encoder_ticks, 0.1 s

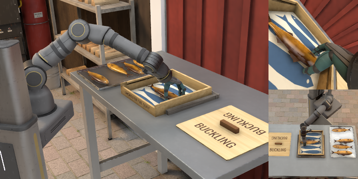R joints 55 48 -36 77 70 47 -76, 245 -541 879, 0 0 -100, 74 -67 0, 59, tips 13 3 105, 17 76 105, 4 74 105. Torso joints 500. Base. Camera -1083 -807 1525, 87 29 -41, 29 -96 -5
2672,2594,1636,2925,2841,2586,1183,59,13,3,105,17,76,105,4,74,105,500,0,0,2048

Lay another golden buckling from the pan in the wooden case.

2668,2585,1629,2923,2831,2594,1195,59,13,3,105,17,75,105,4,74,105,500,0,0,2048
